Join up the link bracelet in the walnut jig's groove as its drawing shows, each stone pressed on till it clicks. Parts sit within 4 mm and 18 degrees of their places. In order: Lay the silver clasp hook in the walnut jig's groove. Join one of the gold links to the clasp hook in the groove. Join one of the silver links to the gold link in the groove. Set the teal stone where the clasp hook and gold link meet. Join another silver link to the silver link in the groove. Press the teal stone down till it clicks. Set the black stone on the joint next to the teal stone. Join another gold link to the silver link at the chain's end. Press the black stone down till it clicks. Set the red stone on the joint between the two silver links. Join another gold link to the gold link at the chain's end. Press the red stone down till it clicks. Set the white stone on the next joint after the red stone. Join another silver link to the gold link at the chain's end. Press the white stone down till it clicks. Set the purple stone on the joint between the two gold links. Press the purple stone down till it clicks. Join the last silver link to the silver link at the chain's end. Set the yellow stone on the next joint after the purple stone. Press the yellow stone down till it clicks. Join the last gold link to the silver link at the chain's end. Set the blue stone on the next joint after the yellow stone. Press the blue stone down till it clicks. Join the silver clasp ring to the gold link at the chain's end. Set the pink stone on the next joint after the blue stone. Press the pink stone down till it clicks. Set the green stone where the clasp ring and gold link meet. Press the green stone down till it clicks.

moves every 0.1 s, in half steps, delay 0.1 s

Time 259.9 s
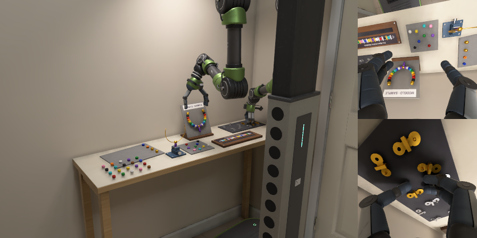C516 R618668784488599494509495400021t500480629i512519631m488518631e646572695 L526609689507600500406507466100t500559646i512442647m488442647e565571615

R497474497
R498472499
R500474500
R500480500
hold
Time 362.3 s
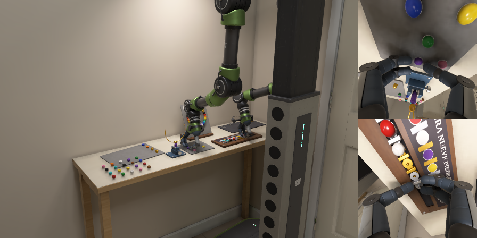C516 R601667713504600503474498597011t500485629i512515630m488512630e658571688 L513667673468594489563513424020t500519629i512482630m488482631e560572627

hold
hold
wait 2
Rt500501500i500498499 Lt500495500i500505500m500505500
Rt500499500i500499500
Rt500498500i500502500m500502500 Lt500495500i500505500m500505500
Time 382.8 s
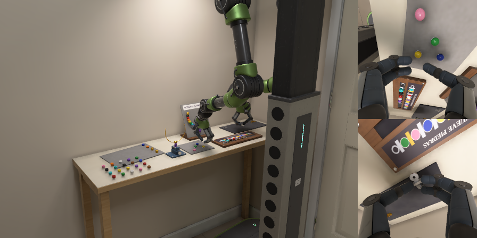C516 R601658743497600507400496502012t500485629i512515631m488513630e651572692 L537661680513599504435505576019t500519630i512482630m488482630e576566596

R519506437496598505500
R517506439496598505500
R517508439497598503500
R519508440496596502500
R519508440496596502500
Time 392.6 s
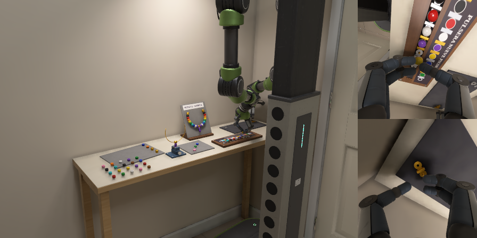C516 R626662798495600499480498402021t500480629i512518631m488518630e644571704 L598658713513599506429505570005t500512629i512489630m488491630e563572628

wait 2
R497488495498502499500 L500504497
R492474491498508499500 L500508497
R481456479497520500500 L500514497
R469440466499534502500 L500518497
R453424450496550502500 L500520497
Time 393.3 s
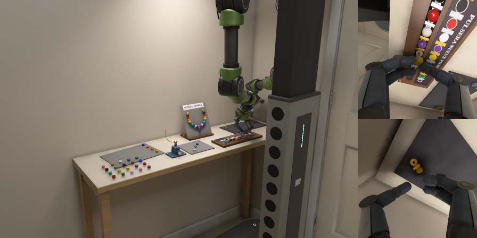C516 R623656795495600499470497405021t500480629i512518631m488518630e645572701 L598661713513599505429505570005t500512629i512489630m488491630e563572628

R440416437496564502500 L500518497
R433416431495572503500 L500514497
R431422429495572503500 L498510499
R439438439495564503500 L498508499
R451458449495552503500
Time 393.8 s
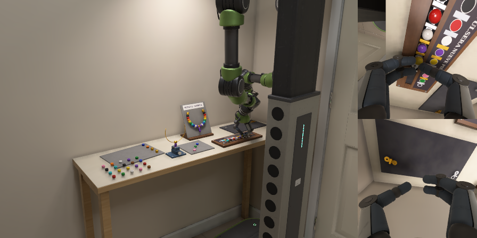C516 R611640783492600499432494427021t500480629i512518631m488518630e646572696 L598664713513599505429505570005t500512629i512489630m488491630e564572629

R467480465495536503500 L501504498
R481496479496520502500 L501504498
R491502489
R498502496499504502500
R500500497
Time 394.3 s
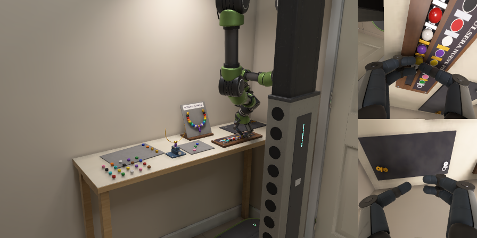C516 R605637777491600499418492443021t500480629i512518631m488518630e645572697 L598665713513599506429505570005t500512629i512489630m488491630e564572630

hold
hold
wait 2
R503494500501496498500 Li500502499
R507494504501492498500 Lt500500501i500501500
R521502515501480498500 Lt500502500i500498500m500498500
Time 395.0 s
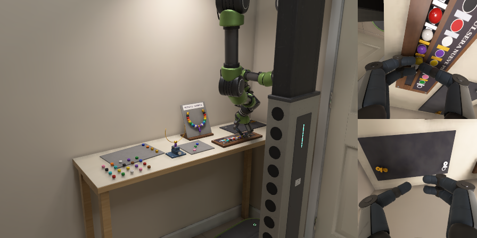C516 R605637777490600499418491443021t500480629i512518631m488518630e645572697 L598665713513599506429505570005t500512629i512488630m488491630e564572630

R535516527501466498500 Lt500503500i500497500m500497500
R553538539503450497500 L501496498t500504500m500497500
R568556549505436497500 L501492498
R576574556507428495500 L500488500m500498500
R576584556508428496500 L498488499t500496500i500504500m500503501
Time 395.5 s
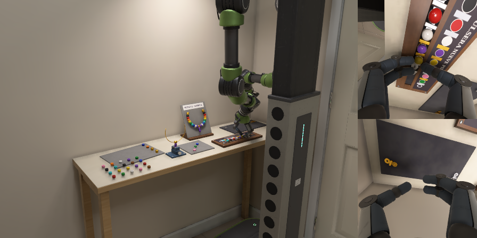C516 R615644785493600497441493419021t500480629i512518631m488518630e646572696 L598664713513599505429505570011t500516629i512486630m488488630e564572630

R568582549508436496500 Lt500495500i500505500
R558574540508448499500 Lt500495500i500505500m500504501
R538556526506464499500 Lt500495500i500505500m500505500
R523540514504480501500 Lt500495500i500505500m500505500
R509520505503490500500 L500502497t500495500i500505500m500504500
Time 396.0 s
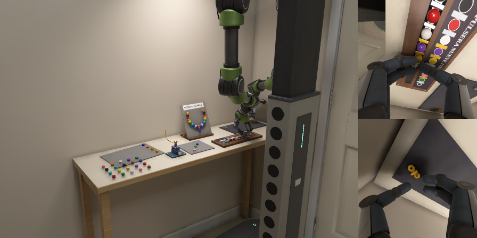C516 R628661795495600498479497402021t500480629i512518631m488518630e645572701 L598663713513599506429505570000t500508629i512492631m488493631e564572629

L500506497t500498499i500501499m500501499
L500512497t500497498i500502499m500502499
L500518497i500502499m500503499
L501524496
L501528496
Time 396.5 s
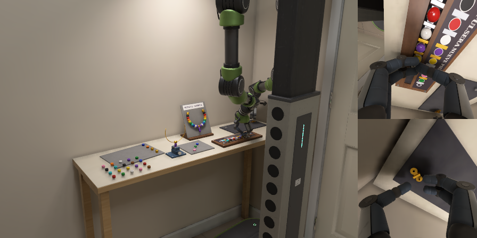C516 R629662795495600499481498402021t500480629i512518631m488518630e645572701 L598664713513599506429505570000t500505627i512495628m488496630e564572630

L499530494t500499501
L499534494
hold
L501534493
hold
hold
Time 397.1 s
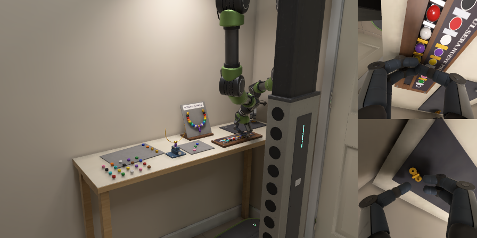C516 R628662795495600499481498402021t500480629i512518631m488518630e645572701 L598665714512599506429505570000t500504624i512493626m488497630e565571631

hold
hold
hold
R502502504
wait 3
R502506504 L501526493
R502510504500502500500 L501520493
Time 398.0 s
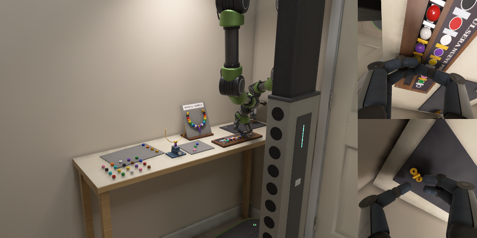C516 R629662795495600499481498402021t500480629i512518631m488518630e645572702 L598665714512599506429505570000t500504624i512493626m488497630e565572631

R502518504 L501510493
R502522504500502500500 L501500493
R500524503 L501492493
R500520500 L499486494m500501499
R500516497 L499484494t500503501i500498501m500497500
